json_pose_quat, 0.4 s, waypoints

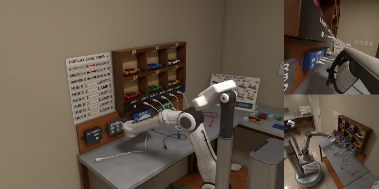R 717 -131 83, 50 -45 -74, -5 -87 49, 0, tips 25 52 154, 26 81 157, 9 64 89, -14 61 80, -31 59 72. Base. Camera -479 896 835, 73 -62 -31, -66 -75 -4
{"arm": {"position": [0.717, -0.131, 0.083], "rotation": [0.253, 0.931, 0.044, 0.259], "gripper": 0.000, "thumb": [0.025, 0.052, 0.154], "index": [0.026, 0.081, 0.157], "middle": [0.009, 0.064, 0.089], "ring": [-0.014, 0.061, 0.080], "little": [-0.031, 0.059, 0.072]}, "base": [0.000, 0.000, 0.000]}

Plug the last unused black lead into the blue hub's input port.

{"arm": {"position": [0.767, -0.135, 0.082], "rotation": [0.260, 0.926, 0.038, 0.270], "thumb": [0.027, 0.068, 0.147], "index": [0.029, 0.065, 0.148], "ring": [-0.014, 0.061, 0.079]}}
